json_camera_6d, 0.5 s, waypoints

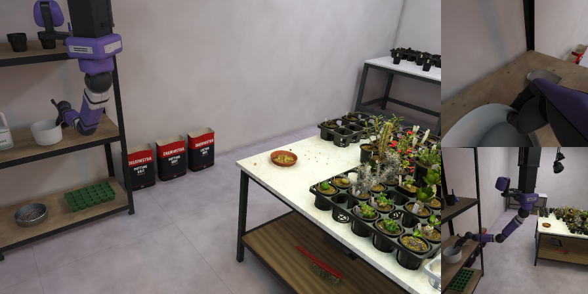R -1028 -146 2203, -73 58 38, 34 -17 92, 0, tips 15 40 122, 21 52 120, 4 54 123, -12 49 117, -27 51 106. Base. Camera 941, 2 -89 -46
{"arm": {"position": [-1.028, -0.146, 2.203], "rotation": [-0.596, -0.800, 0.071, 0.341, -0.173, 0.924], "gripper": 0.000, "thumb": [0.015, 0.040, 0.122], "index": [0.021, 0.052, 0.120], "middle": [0.004, 0.054, 0.123], "ring": [-0.012, 0.049, 0.117], "little": [-0.027, 0.051, 0.106]}, "base": [0.000, 0.000, 0.000]}

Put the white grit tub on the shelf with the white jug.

{"arm": {"position": [-1.029, -0.135, 2.208], "rotation": [-0.594, -0.801, 0.074, 0.340, -0.166, 0.926], "gripper": 0.000, "thumb": [0.020, 0.066, 0.108], "index": [0.020, 0.043, 0.117], "middle": [0.005, 0.045, 0.119], "ring": [-0.011, 0.046, 0.116], "little": [-0.027, 0.052, 0.107]}, "base": [0.000, 0.000, 0.000]}
